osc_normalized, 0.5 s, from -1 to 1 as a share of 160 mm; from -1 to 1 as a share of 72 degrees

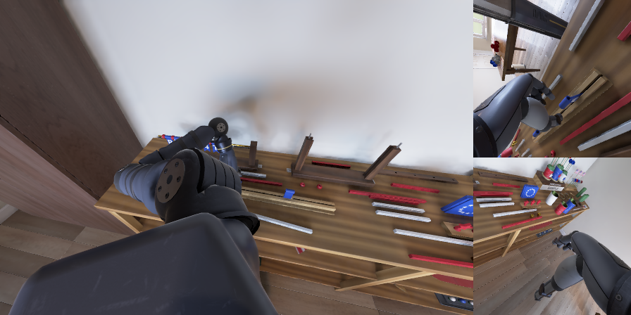R 511 -201 1177, 0 0 -100, 100 0 0, 96, tips 15 -12 123, 21 106 124, 4 106 125, -13 107 122, -28 104 102. L 215 454 956, 52 -5 -85, 51 82 26, 19, tips 15 -23 124, 15 -71 126, 7 -43 74, -10 -40 66, -22 -39 59. Base. Head 70 46. Camera 77 76 1488, 24 65 -72, 94 -34 0

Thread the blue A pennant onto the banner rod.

[0.000, 0.000, 0.000, 0.000, 0.000, 0.000, -1.00, 0.000, 0.000, 0.000, 0.000, 0.000, 0.000, 0.000, 0.000, 0.000, 0.000, 0.000, 0.000, 0.000, 0.000, 0.000, 0.003, -0.002, -0.187, 0.000, 0.000, 0.000, 0.60, 0.000, 0.000, 0.000, 0.000, 0.000, 0.000, 0.000, 0.000, 0.000, 0.000, 0.000, 0.000, 0.000, 0.000, 0.000, 0.000, 0.000, 0.000, 0.000, 0.000]
